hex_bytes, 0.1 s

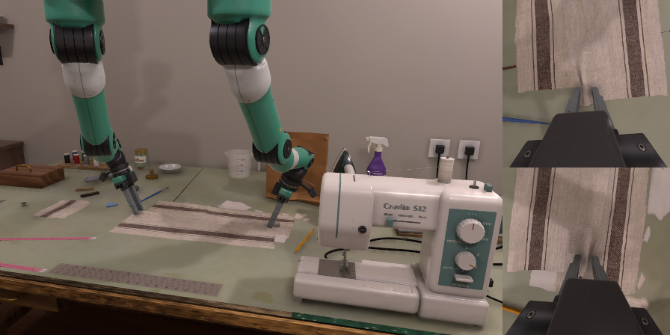R 70 514 1194, -37 93 8, 21 0 98, 23. L -401 515 1298, 36 93 -8, -22 0 -98, 23. Base. Camera 530, 0 26 96, 100 -1 0

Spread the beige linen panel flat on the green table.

8078228068008008009467F57E67FC800800800941800800800
